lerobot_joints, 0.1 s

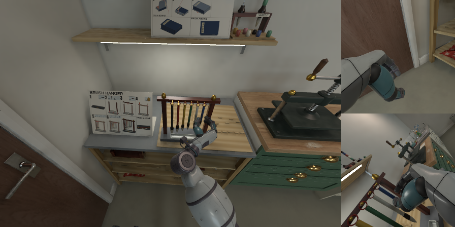R joints 7 12 -30 123 107 77 -28, 580 -182 1047, 100 -4 -6, -4 -100 3, 16, tips 22 40 153, 30 76 154, 6 76 154. L joints -6 24 -43 67 -42 -61 155, 215 324 365, 25 1 -97, -25 -97 -7, 40, tips 21 -27 153, 30 -88 154, 6 -88 155. Torso joints 553. Base. Camera 131 -3 1537, 72 -2 -70, -3 -100 0
{"right_j1.pos": 6.6, "right_j2.pos": 12.3, "right_j3.pos": -30.5, "right_j4.pos": 123.3, "right_j5.pos": 107.3, "right_j6.pos": 76.8, "right_j7.pos": -28.0, "right_grip.pos": 13, "right_thumb_x.pos": 21.8, "right_thumb_y.pos": 39.8, "right_thumb_z.pos": 152.7, "right_index_x.pos": 29.8, "right_index_y.pos": 76.2, "right_index_z.pos": 154.5, "right_middle_x.pos": 5.9, "right_middle_y.pos": 76.0, "right_middle_z.pos": 154.1, "left_j1.pos": -5.9, "left_j2.pos": 23.6, "left_j3.pos": -42.9, "left_j4.pos": 67.4, "left_j5.pos": -42.1, "left_j6.pos": -61.2, "left_j7.pos": 155.1, "left_grip.pos": 34, "left_thumb_x.pos": 21.5, "left_thumb_y.pos": -27.4, "left_thumb_z.pos": 153.4, "left_index_x.pos": 29.7, "left_index_y.pos": -88.5, "left_index_z.pos": 154.4, "left_middle_x.pos": 6.0, "left_middle_y.pos": -87.9, "left_middle_z.pos": 154.9, "t1.pos": 553.4, "forward.pos": 0.0, "left.pos": 0.0, "turn_left.pos": 0.0}

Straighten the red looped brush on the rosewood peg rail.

{"right_j1.pos": 9.9, "right_j2.pos": 11.2, "right_j3.pos": -35.3, "right_j4.pos": 127.5, "right_j5.pos": 110.9, "right_j6.pos": 89.0, "right_j7.pos": -41.9, "right_grip.pos": 14, "right_thumb_x.pos": 21.9, "right_thumb_y.pos": 40.3, "right_thumb_z.pos": 152.8, "right_index_x.pos": 29.8, "right_index_y.pos": 76.3, "right_index_z.pos": 154.5, "right_middle_x.pos": 5.9, "right_middle_y.pos": 75.9, "right_middle_z.pos": 154.1, "left_j1.pos": -5.9, "left_j2.pos": 23.6, "left_j3.pos": -42.9, "left_j4.pos": 67.3, "left_j5.pos": -41.9, "left_j6.pos": -61.2, "left_j7.pos": 155.0, "left_grip.pos": 34, "left_thumb_x.pos": 21.6, "left_thumb_y.pos": -27.3, "left_thumb_z.pos": 153.5, "left_index_x.pos": 29.7, "left_index_y.pos": -88.0, "left_index_z.pos": 154.6, "left_middle_x.pos": 5.9, "left_middle_y.pos": -88.2, "left_middle_z.pos": 154.5, "t1.pos": 553.4, "forward.pos": -0.1, "left.pos": 0.1, "turn_left.pos": 0.0}
